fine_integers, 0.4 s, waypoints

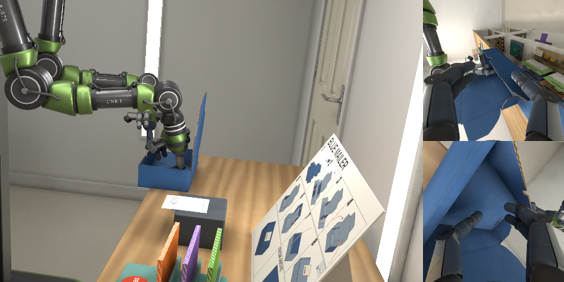R 500 -11 59, -25 58 -78, -71 44 55, 37, tips 0 -28 145, 12 26 147, -12 27 147. L 395 146 84, 15 -94 -30, 18 32 -93, 63, tips 0 41 145, 12 -40 146, -12 -40 147. Base. Camera 722 -1307 503, -7 96 -27, 99 10 9
49994,-1085,5858,-12733,26409,10365,3722,0,-2773,14546,1151,2648,14692,-1151,2670,14678,39493,14560,8447,797,23591,-17037,6320,0,4066,14523,1151,-3966,14621,-1152,-3962,14662,0,0,0

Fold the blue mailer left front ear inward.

49935,-620,2674,-12757,26262,10574,3757,0,-2743,14564,1152,2635,14697,-1151,2746,14680,40077,14826,8039,659,23576,-17020,6337,0,4041,14522,1151,-3996,14624,-1152,-3992,14665,0,1,-1
